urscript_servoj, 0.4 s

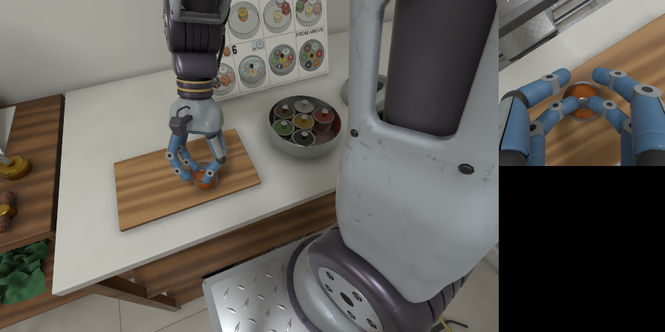R joints -16 15 132 22 55 -61, 586 159 75, -38 22 -90, 50 86 0, 23, tips 18 -19 146, 18 19 147, -18 13 144, -18 -12 144. Torso joints 332. Camera 304 163 472, 53 -21 -82, -37 -93 0
servoj([-0.2722, 0.2569, 2.2973, 0.3927, 0.9531, -1.0577])
rq_move(209)
set_thumb([0.018, -0.019, 0.146])
set_index([0.018, 0.019, 0.147])
set_middle([-0.018, 0.013, 0.144])
set_ring([-0.018, -0.012, 0.144])
set_torso([0.332])

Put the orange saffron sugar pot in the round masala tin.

servoj([-0.2467, 0.1963, 2.2781, 0.3617, 1.0325, -1.0392])
rq_move(208)
set_thumb([0.018, -0.020, 0.147])
set_index([0.018, 0.020, 0.146])
set_middle([-0.018, -0.004, 0.137])
set_ring([-0.018, 0.005, 0.137])
